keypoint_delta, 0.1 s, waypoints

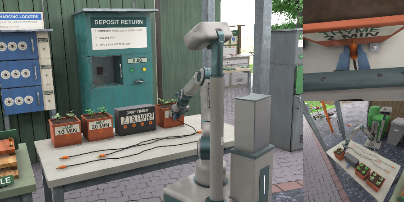R 148 534 2015, -25 83 50, 90 0 44, 14. Base. Camera 602, -1 20 98, 100 4 0

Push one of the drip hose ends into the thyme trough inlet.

R494501514510498508487498497 B501500500
